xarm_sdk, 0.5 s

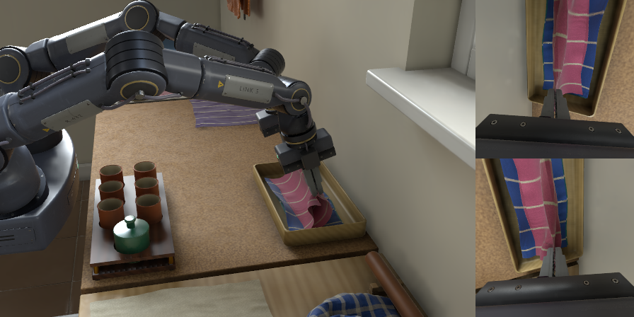R 695 -221 99, 30 0 -96, 96 0 30, 2. L 694 -41 100, 30 0 -95, -95 0 -30, 2. Base. Camera 358 -1169 676, 16 88 -45, 98 -18 -1
right.set_servo_cartesian([694.7, -220.9, 98.7, 162.7, 0.0, 90.2])
right.set_gripper_position(16)
left.set_servo_cartesian([694.0, -40.8, 99.8, -162.5, 0.0, -89.8])
left.set_gripper_position(16)
base.move(0.0, 0.0, 0.0)

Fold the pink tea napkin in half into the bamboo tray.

right.set_servo_cartesian([672.7, -220.7, 128.5, 169.2, 0.1, 89.7])
right.set_gripper_position(35)
left.set_servo_cartesian([671.6, -41.4, 129.0, -168.8, -0.1, -89.8])
left.set_gripper_position(34)
